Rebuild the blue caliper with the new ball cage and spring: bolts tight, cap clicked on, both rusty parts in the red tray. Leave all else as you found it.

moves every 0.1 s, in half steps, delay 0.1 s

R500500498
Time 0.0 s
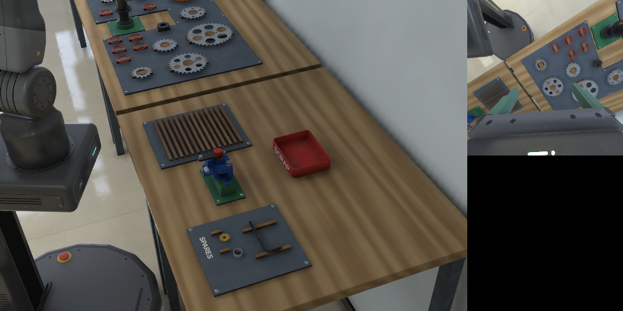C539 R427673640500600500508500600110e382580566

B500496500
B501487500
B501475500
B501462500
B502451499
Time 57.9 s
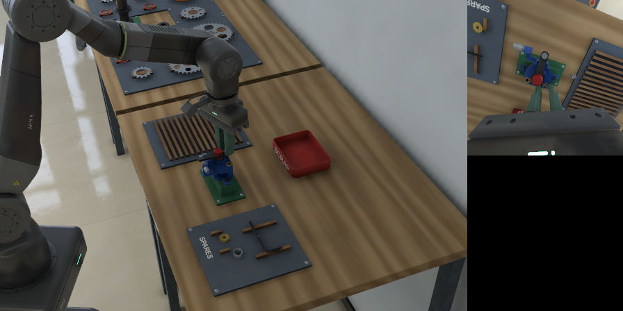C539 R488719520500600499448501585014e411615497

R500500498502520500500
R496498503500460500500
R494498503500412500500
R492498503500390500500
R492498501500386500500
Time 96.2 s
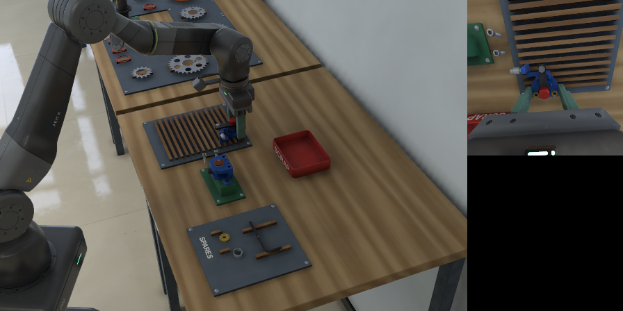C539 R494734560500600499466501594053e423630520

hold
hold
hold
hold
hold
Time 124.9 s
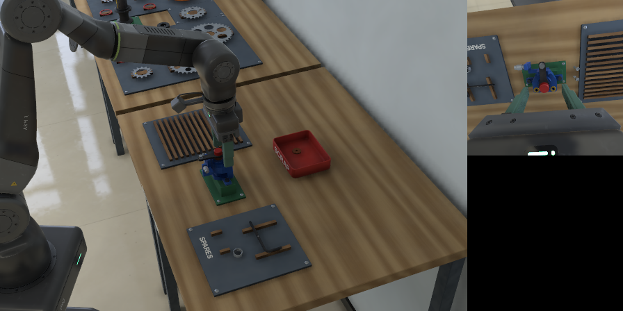C539 R486715514500600500468500595067e408613494

R485466543500500500460
R477492567500500500460
R470522570500500500460
R469544556500498500474
R470560538
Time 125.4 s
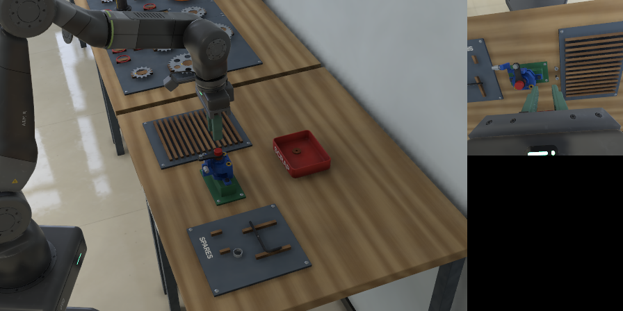C539 R481713528500600500468500595027e404612497

R472564525
R476552514
R485532507500498500500
R490516504
R496508503
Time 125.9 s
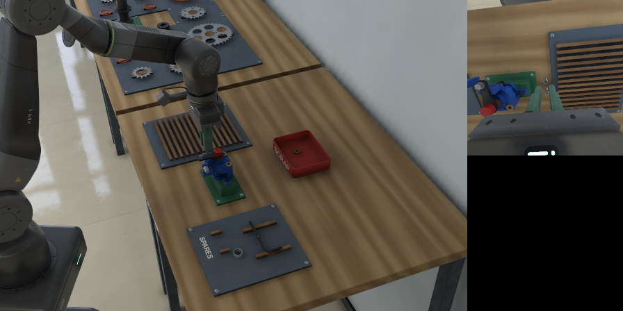C539 R476726534500600500466500594016e406614502

R498504500
hold
hold
hold
R497510496
R497522496
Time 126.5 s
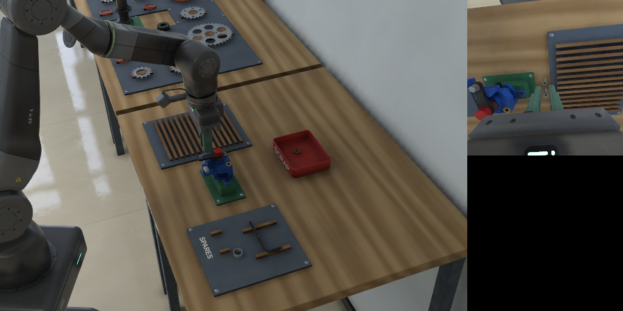C539 R476727534500600500466500594016e407615503

R500522498
R500514498
R498508498
R498504498
hold
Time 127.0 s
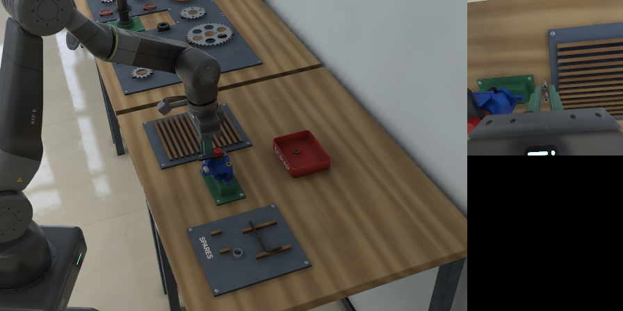C539 R476731534500600500466500594016e409616504

R500500498500500500484
hold
hold
hold
hold
hold
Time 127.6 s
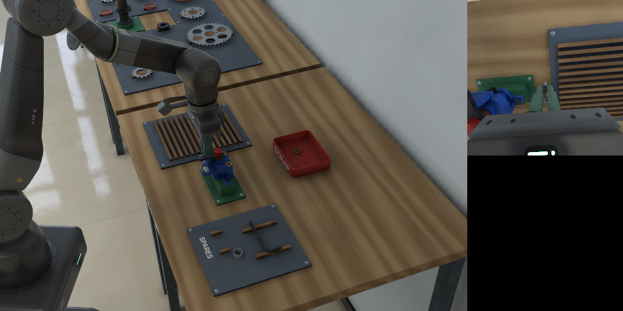C539 R476732534500600500466500594009e409616504

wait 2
R500478498
R503456495
R515442483
R531440470
R548436459
R553436452
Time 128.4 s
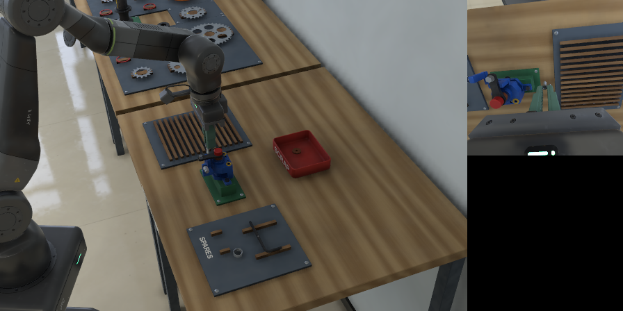C539 R481719530500600500466500594009e407614499

R548442447500502500500
R539454443
R524472437
R509490437500500498500
R502506455
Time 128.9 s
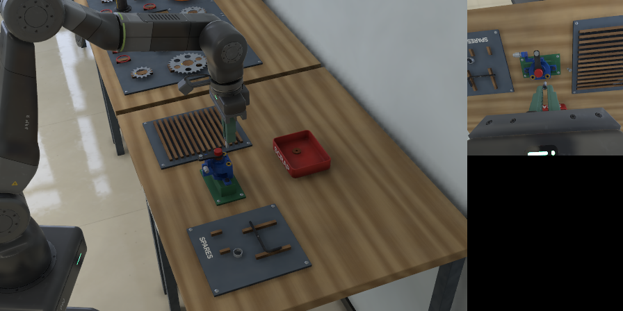C539 R491708515500600500467500594009e408613493

R498514478
R499514494
R498508498
hold
hold
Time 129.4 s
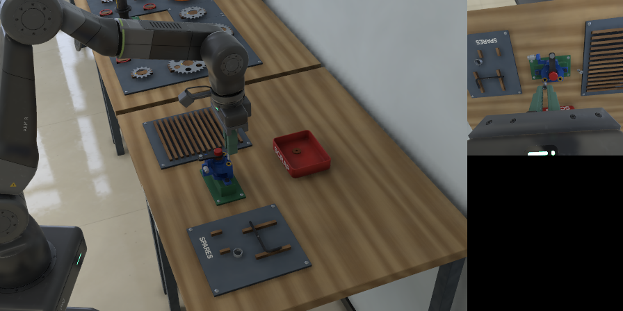C539 R491711510500600500467500594009e409613492

hold
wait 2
R498502498
R498506498
R498508498498500502500
R498508498
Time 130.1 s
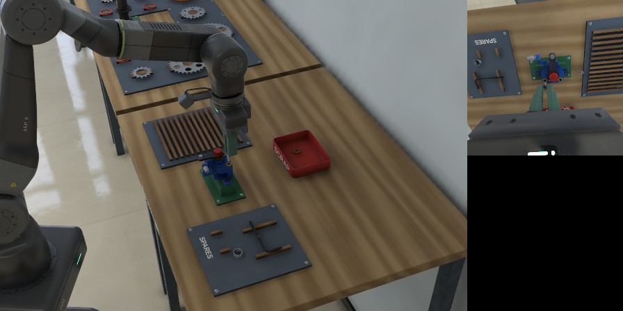C539 R491712510500600500467500594009e410613492

R498510500
R498508500
R498508500
R498508498
R498508498
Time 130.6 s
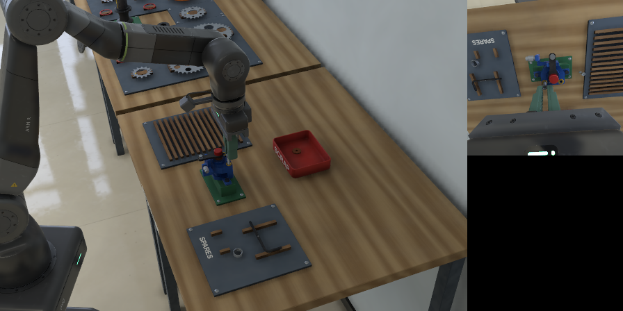C539 R491715511499600499467500594009e411614493

R500508498
R500508498
R498510498
R498508498
R498506500
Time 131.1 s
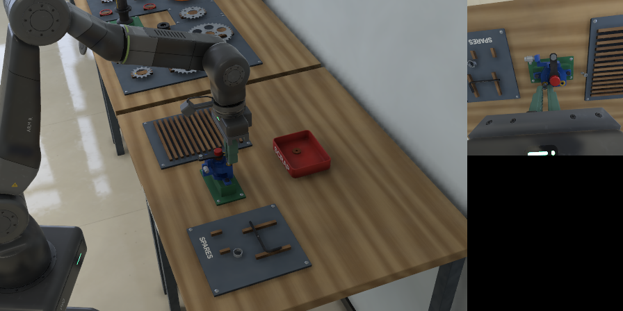C539 R491717510499600499467500594009e412614493

R498504500
hold
hold
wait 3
R499500496502546498500
R499500494502590498500
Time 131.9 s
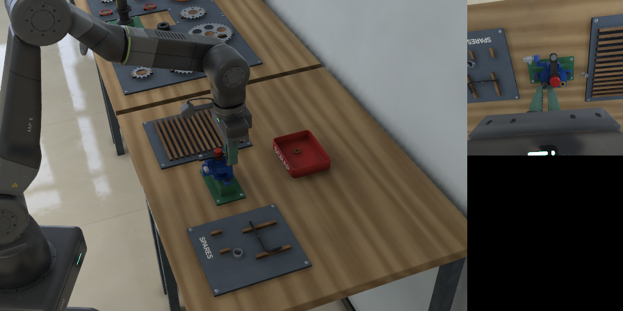C539 R491718510500600499479500598009e412615493

R499500492502610498500
R497500492502612500500
R497500492500612500500
R495500493500612500500
R493500493500612500500
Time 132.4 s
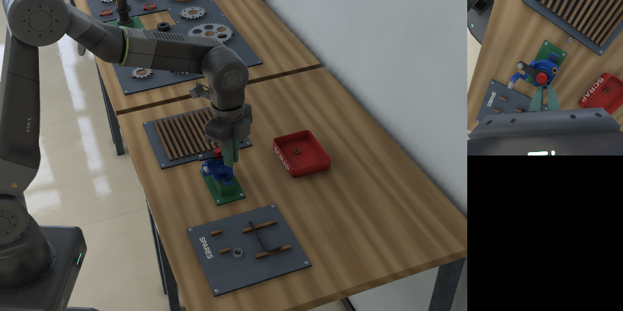C539 R491718509500600500565500576009e412614493

R493500495500606500510
R495500497500566500506
R498500498500514500500
R500500500500454500500
R502500502500412500500
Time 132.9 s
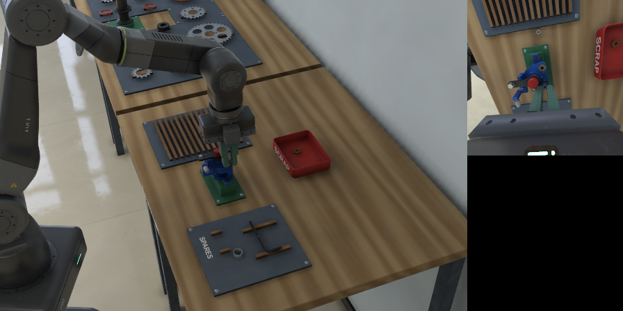C539 R490718508500600500595500532015e411614492

R505498503500392500500
R505498503500390500500
R503498504500390500500
R501498506500388500500
R499498506500388500500
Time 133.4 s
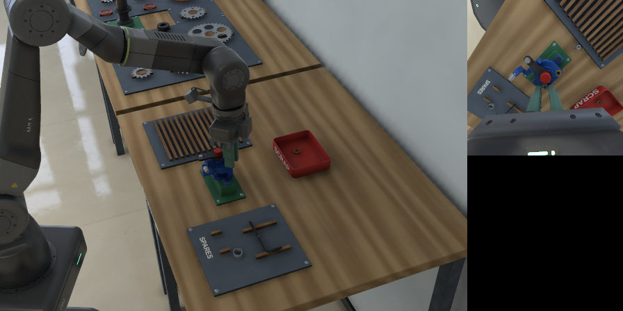C539 R491718509500600500526500597015e412614493

R497500507500396500485
R496500503500434500500
R498498500500480500500
R499498496502540498500
R499498494502588498500
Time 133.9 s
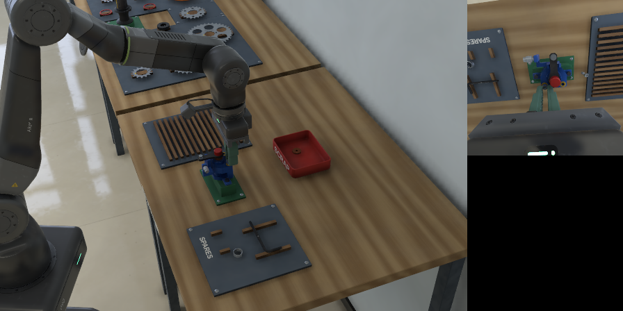C539 R491718510500600500478500598008e412615493

R499498492500610500500
R497498492500612500500
R495498493500612500500
R495498493500614500500
R493498493500614500500
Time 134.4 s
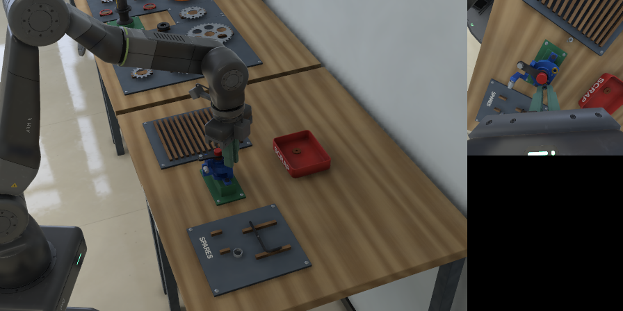C539 R491718509500600500565500576008e412614493

R493498495500606500510
R493498497500564500506
R498498498500514500500
R500498500500456500500
R502498502500412500500
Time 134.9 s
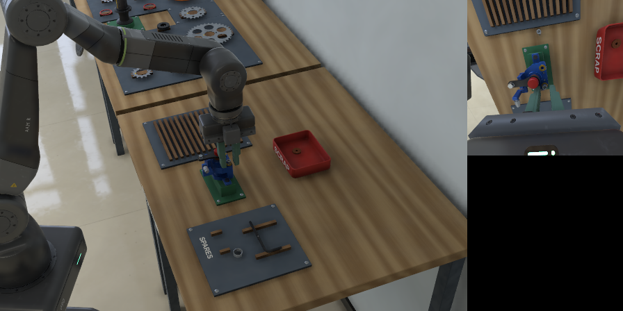C539 R490718508500600500595500532018e411614492

R505498503500392500500
R503500504500390500500
R501500506500390500500
R501498506500390500500
R499498506500388500500
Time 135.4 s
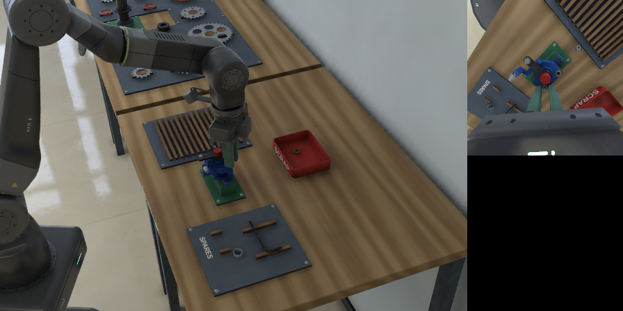C539 R491718510500600500516500599014e412614493

R499498504500396500486
R496498503500432500500
R498498500500480500500
R499498496500540500500
R499498494500588500500
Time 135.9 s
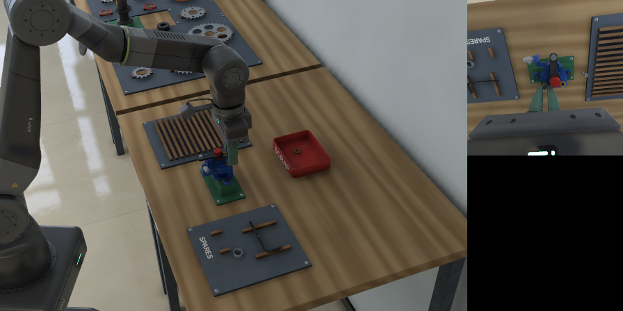C539 R491718510500600500471500596009e412615493

R499498492500610500500
R497498492502612500500
R495498493500612498500
R495500493500614500500
R493500493500614500500
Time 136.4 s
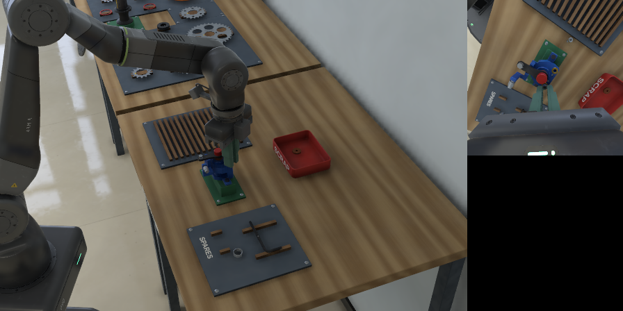C539 R491718509500600500573500569009e411614493

R493500495500606500510
R493500497500564500506
R498498498500514500500
R502498500500456500500
R502498502500412500500
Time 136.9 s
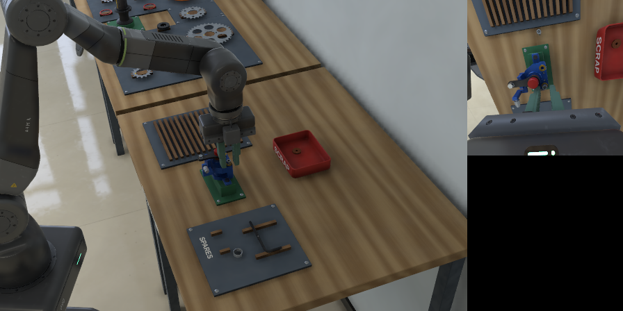C539 R490718508500600500595500532015e411614492

R503500504500392500500
R503498504500390500500
R503498506500390500500
R501498506500388500500
R499500506500388500500
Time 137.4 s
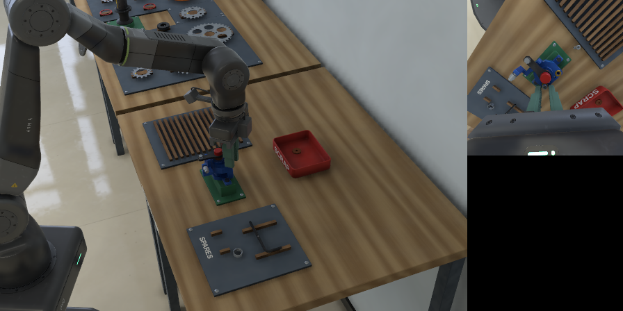C539 R491718509500600500526500597015e412614493

R497500505500396500485
R496498503500434500500
R498498500500480500500
R500498498502540500500
R499498494502588500500
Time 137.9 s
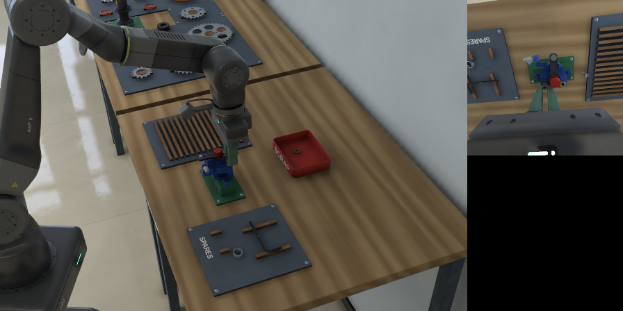C539 R491718510500600500478500598009e412615493

R499498492500610500500
R497498492500614500500
R497498492500614498500
R495498493500612500500
R493498493500612500500
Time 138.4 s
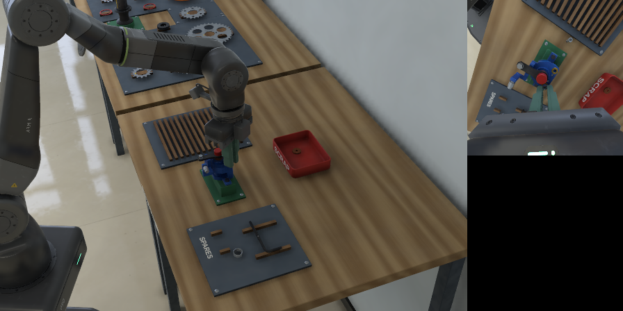C539 R491718509500600500565500576009e412614493

R493498495500606500500
R495498497500568500500
hold
R498498498
hold
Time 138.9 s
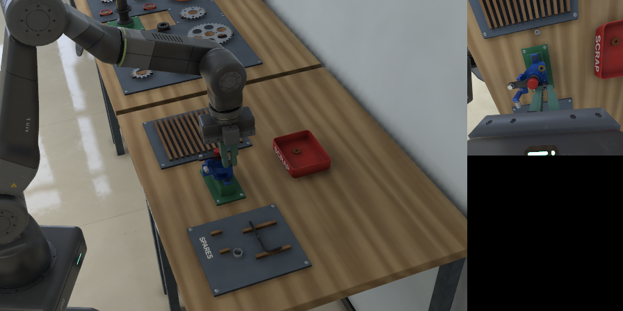C539 R490718508500600500597500525009e411614492

R498498498500500500510
R498498498500498500506
R500498498500490500500
R502498500500452500500
R502500502500412500500
R503500504500392500500
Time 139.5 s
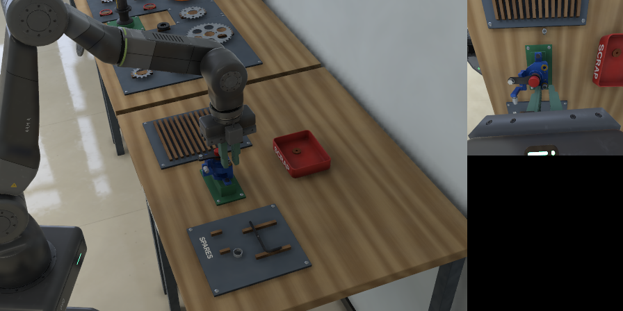C539 R491718508500600500588500547015e411614492

R503498504500390500500
R503498506500390500500
R501498506500390498500
R499498506500388498500
R497498505500396500486
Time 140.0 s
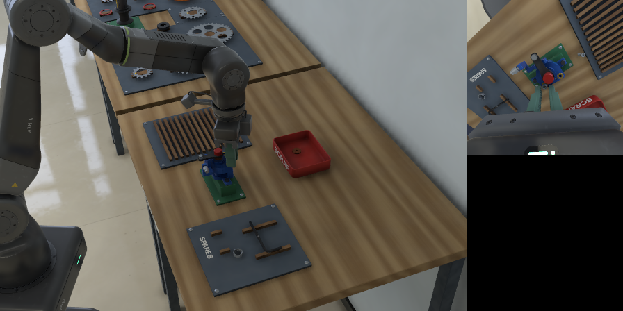C539 R491718510500600500495500600015e412614493

R496500503500432500500
R498500500500480500500
R499498496500540500500
R499498494500588500500
R499498492500610500500
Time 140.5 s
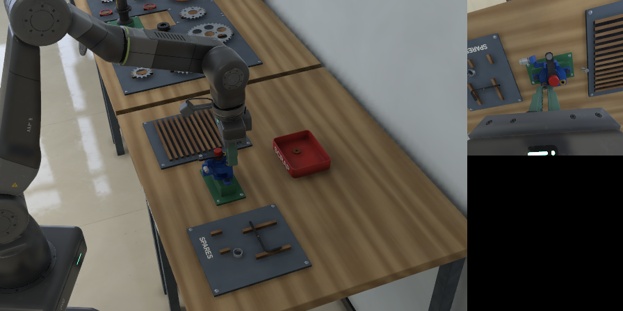C539 R491718510500600500487500599009e412615493

R497498492500614500500
R495498493500612500500
R493498493500612500500
R493498493500614500500
R491498495500606500510
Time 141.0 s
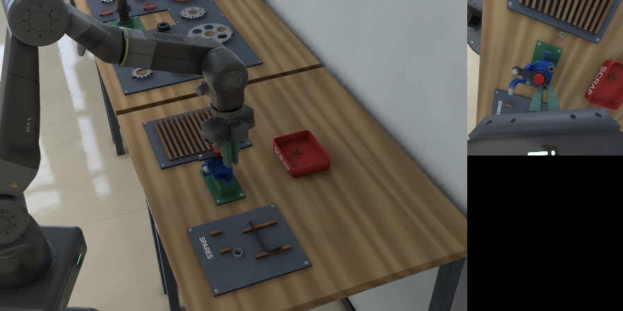C539 R491718508500600500579500561009e411614493

R493498497500564500506
R498498498500514500500
R500498500500456500500
R502498502500412500500
R505498503500392500500
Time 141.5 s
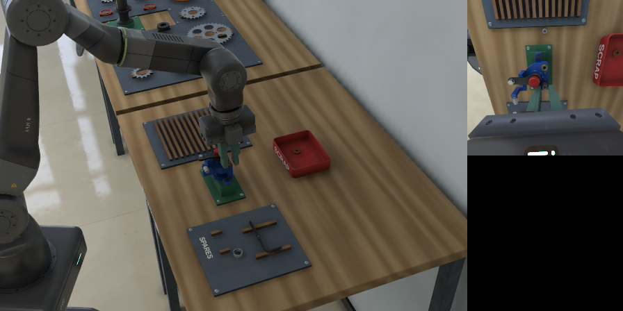C539 R490718508500600500588500547015e411614492

R503500504500390500500
R501500506500390500500
R501498506500390500500
R499498506500388500500
R497498505500396500485
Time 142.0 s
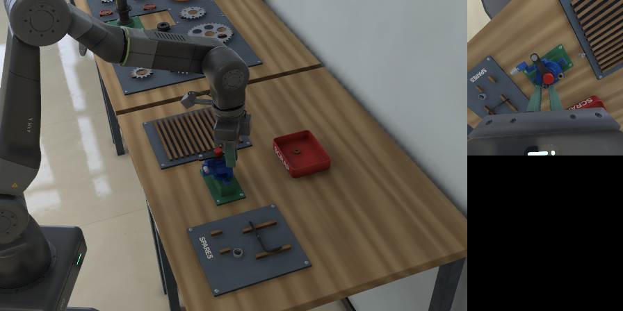C539 R491718510500600500506500600015e412615493

R496498503500432500500
R498498500500480500500
R500500498500540500500
R499500494500588500500
R499500492500610500500
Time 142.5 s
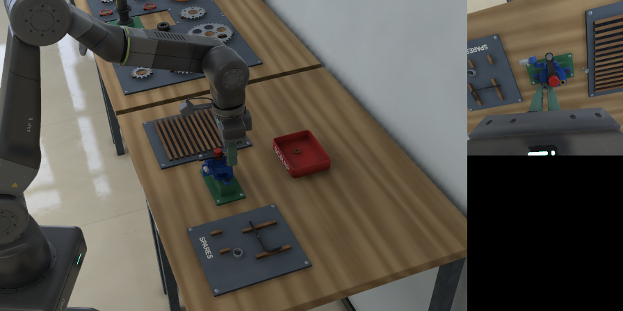C539 R491718510500600500487500599008e412615493

R497500492500614498500
R497500492500612498500
R495500493500612500500
R493500493502614500500
R493500495502606500510
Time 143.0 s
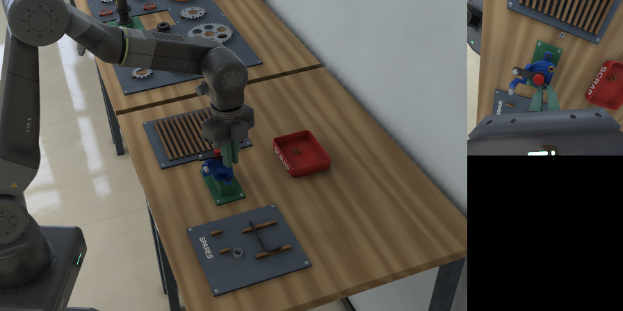C539 R491718509500600500579500561008e412614493

R495500497500564500506
R498500498500514500500
R500500498500456500500
R504498499500412500500
R505498503500392500500
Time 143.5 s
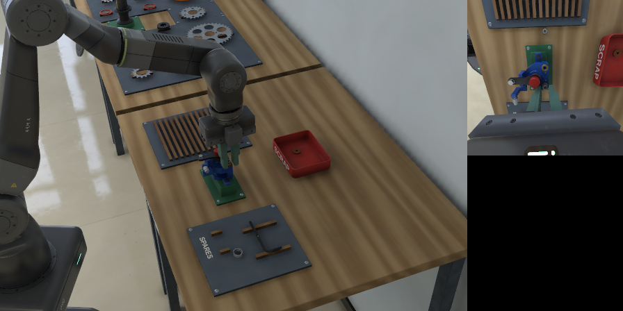C539 R490718508500600500588500547014e411614492

R503498506500390500500
R501498506500390498500
R501498506500390498500
R499498506500388500500
R497498507500396500486
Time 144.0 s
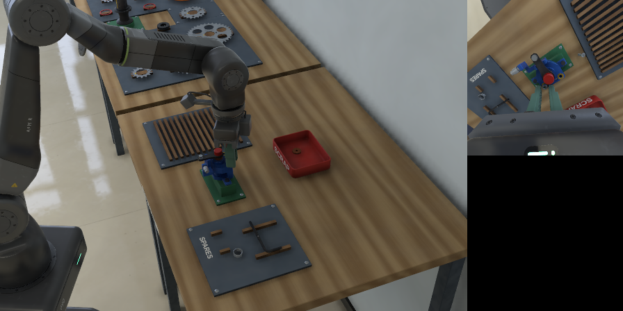C539 R491718510500600500506500600014e412614493

R496498503500432500500
R498498500500480500500
R499500496500540500500
R499500494500588500500
R499500492500610500500
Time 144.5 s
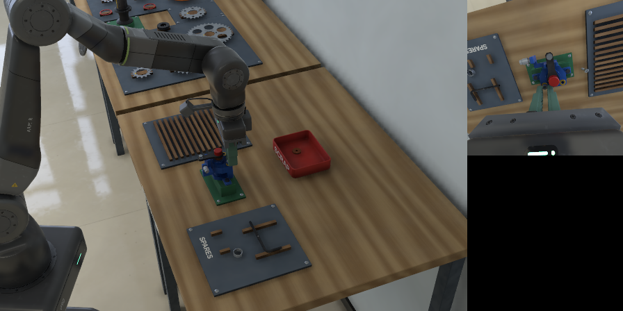C539 R491718510500600500487500599009e412615493

R497500492500614500500
R495500493500614500500
R495500493500612500500
R493500493500612500500
R493500495500606500510
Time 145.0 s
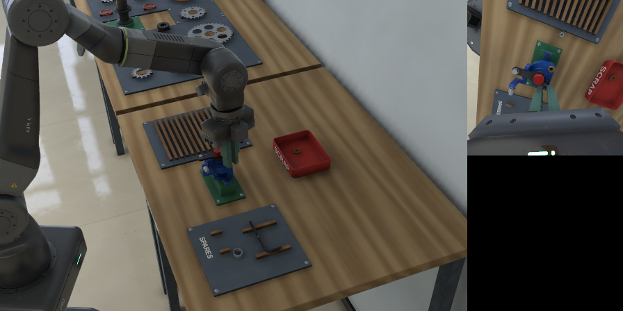C539 R490718508500600500585500552009e411614492

R493500497500566500506
R498500498500514500500
R500500500500456500500
R502498502500412500500
R505498503500392500500
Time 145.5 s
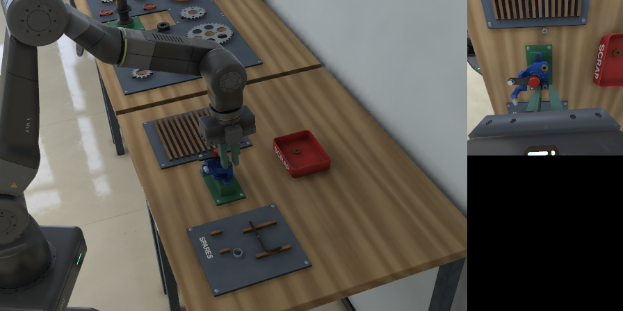C539 R490718508500600500583500555015e411614492

R505498503500388500500
R503498506500388500500
R499498506500390500500
R499500506500390500500
R497498505500396498485
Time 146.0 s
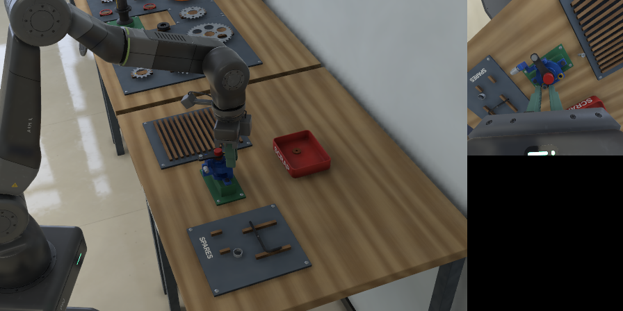C539 R491718510500600500506500600015e412615493

R496498503500432498500
R498498500500480500500
R500500498500540500500
R501500494500588500500
R499500492500610500500
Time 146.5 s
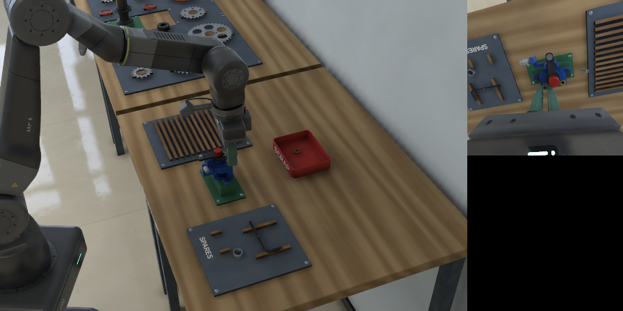C539 R491718510500600500497500600008e412615493

R499500492500614500500
R497500492500614500500
R495500493500614498500
R493500493500614498500
R493500495500606500500
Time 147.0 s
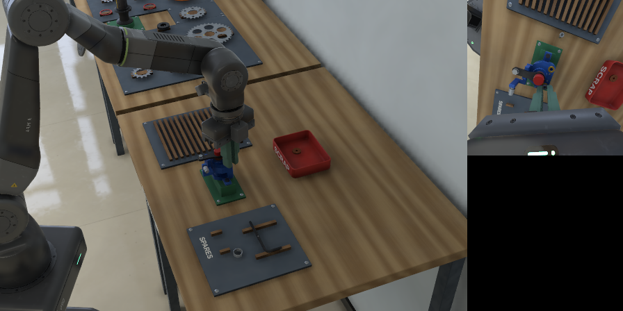C539 R491718509500600500580500561008e412614493

R495500497502566500500
R497500496500524500500
R498500498500504500500
hold
R498500498500500500510
R498500498500498500506
R500500498500488500500
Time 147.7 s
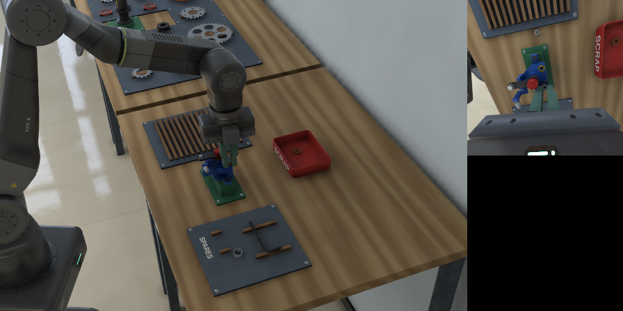C539 R490718508500600500597500525008e411614492

R502500498500452500500
R504498501500412498500
R503498504500392498500
R503498506500390500500
R503498506500390500500
